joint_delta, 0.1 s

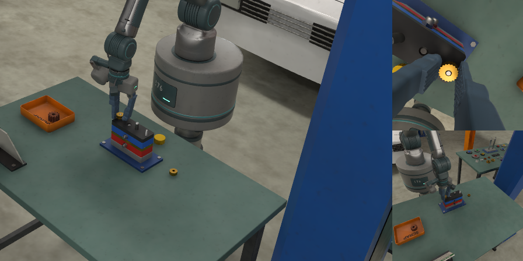R joints -19 32 119 0 30 171, 474 155 120, 0 0 -100, 48 -88 0, 24. Torso joints 244. Base. Camera 1369 1477 1170, -57 -60 -56, -77 62 12

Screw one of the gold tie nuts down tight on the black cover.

R500499499500501500515 B500500500
